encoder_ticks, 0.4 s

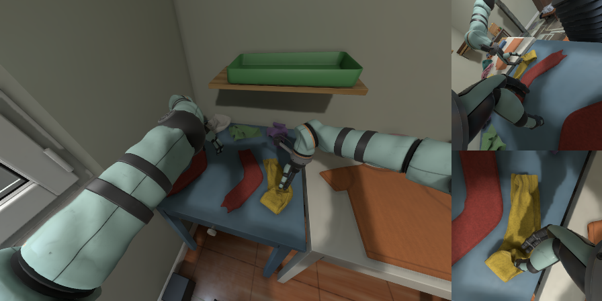R joints 102 35 -94 66 -94 89 -133, 556 -43 788, -68 33 -66, 59 -29 -75, 24, tips 13 21 105, 18 58 105, 4 58 105. L joints 115 11 132 57 51 127 -2, 623 245 842, 0 -1 -100, 13 99 -1, 53, tips 13 -7 105, 18 -72 105, 3 -72 105. Torso joints 145. Base. Head 17 29. Camera 219 27 1258, 68 26 -68, 29 -96 -8
3212,2448,978,2799,982,3063,535,24,13,21,105,18,58,105,4,58,105,3352,2169,3549,2691,2631,3488,2024,53,13,-7,105,18,-72,105,3,-72,105,145,0,0,2048,2244,2374

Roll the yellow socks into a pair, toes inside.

3247,2474,966,2876,933,3032,620,32,13,16,105,18,63,105,4,63,105,3352,2169,3549,2692,2630,3488,2024,53,13,-7,105,18,-71,105,3,-72,105,145,0,0,2048,2243,2374
